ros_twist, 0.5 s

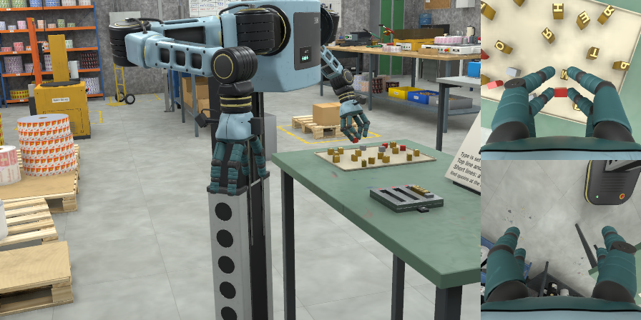R 149 -481 1071, 0 0 -100, 0 100 0, 112, tips 19 -66 131, 19 66 131, -19 66 131, -19 -66 131. L 96 556 939, 36 -21 -91, -54 -84 -2, 15, tips 19 16 131, 19 -16 131, -19 -16 131, -19 17 131. Base. Camera 627 -1361 1369, -46 85 -25, 88 46 -4

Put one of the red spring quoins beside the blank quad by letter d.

right_twist: {linear: {x: 0.001, y: 0.000, z: 0.000}, angular: {x: 0.00, y: 0.00, z: 0.00}}
right_gripper: {position: 0.112}
right_thumb: {thumb_x: 0.000, thumb_y: 0.000, thumb_z: 0.000}
right_index: {index_x: 0.000, index_y: 0.000, index_z: 0.000}
right_middle: {middle_x: 0.000, middle_y: 0.000, middle_z: 0.000}
right_ring: {ring_x: 0.000, ring_y: 0.000, ring_z: 0.000}
left_twist: {linear: {x: 0.161, y: -0.185, z: 0.011}, angular: {x: 0.05, y: -0.02, z: -0.13}}
left_gripper: {position: 0.015}
left_thumb: {thumb_x: 0.000, thumb_y: 0.000, thumb_z: 0.000}
left_index: {index_x: 0.000, index_y: 0.000, index_z: 0.000}
left_middle: {middle_x: 0.000, middle_y: 0.002, middle_z: 0.000}
left_ring: {ring_x: 0.000, ring_y: -0.002, ring_z: 0.000}
cmd_vel: {linear: {x: 0.000, y: 0.000}, angular: {z: 0.000}}
